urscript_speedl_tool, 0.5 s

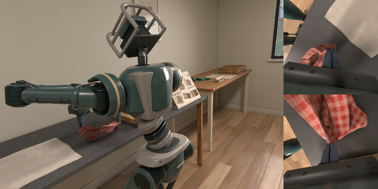R -188 453 1145, -3 100 2, -73 -3 68, 2. L -369 397 959, -2 100 3, -94 -3 33, 2. Base. Camera 1336, -2 25 97, 100 8 0

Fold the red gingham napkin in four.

speedl(in_tool([-0.030, 0.042, -0.103, -0.06, 0.00, 0.00]), a=5) # right
rq_move(255) # right
speedl(in_tool([-0.020, 0.039, -0.057, -0.05, -0.03, -0.65]), a=5) # left
rq_move(255) # left
set_base([0.000, 0.000, 0.000])
